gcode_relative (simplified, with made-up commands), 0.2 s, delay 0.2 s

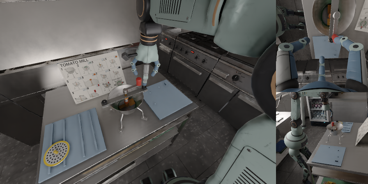R 415 44 341, 3 3 -100, 94 -33 2, 74, tips 0 -45 147, 39 22 147, -39 22 147. Base. Camera 52 186 632, 67 -20 -71, -29 -96 0

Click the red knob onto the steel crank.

G91 G1 X-19.3 Y-1.6 Z1.5 A0.0 B0.0 C0.0 S75.0
